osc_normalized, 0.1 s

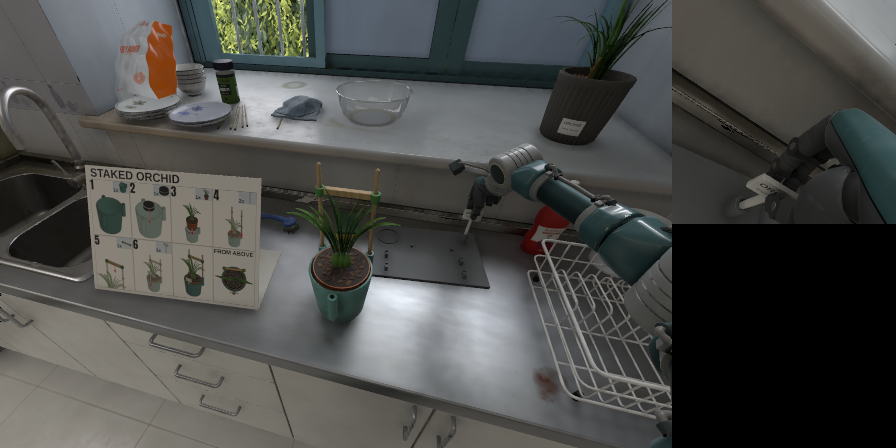R 717 -420 115, 0 0 -100, 93 -36 0, 0, tips 15 37 124, 24 53 125, 6 53 125, -10 40 60, -21 40 54. Base. Head -5 40. Camera 139 -12 591, 76 -6 -64, -8 -100 0

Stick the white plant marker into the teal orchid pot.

[0.000, 0.000, 0.019, 0.000, 0.000, 0.000, 1.00, 0.000, 0.000, 0.000, 0.000, 0.000, 0.000, 0.000, 0.000, 0.000, 0.000, 0.000, 0.000, 0.000, 0.000, 0.000, 0.000, 0.000, 0.000, 0.000, 0.000]
